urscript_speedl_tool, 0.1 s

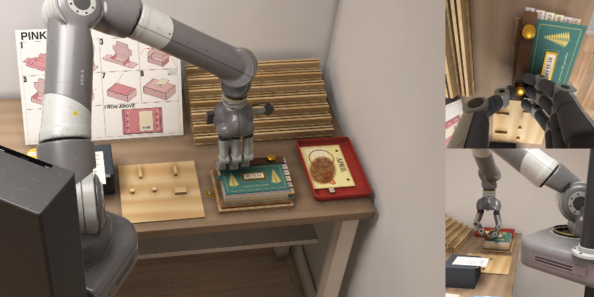R 97 1279 1351, 0 100 0, 24 0 -97, 17, tips 0 -20 176, 30 15 177, 0 21 178, -30 15 177. Base. Camera 1363, 4 68 73, 100 -6 0

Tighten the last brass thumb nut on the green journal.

speedl(in_tool([0.000, 0.000, 0.000, 0.00, 0.01, 2.17]), a=5)
rq_move(251)
set_thumb([0.000, 0.000, 0.000])
set_index([0.000, 0.000, 0.000])
set_middle([0.000, 0.000, 0.000])
set_ring([0.000, 0.000, 0.000])
set_base([0.000, 0.000, 0.00])
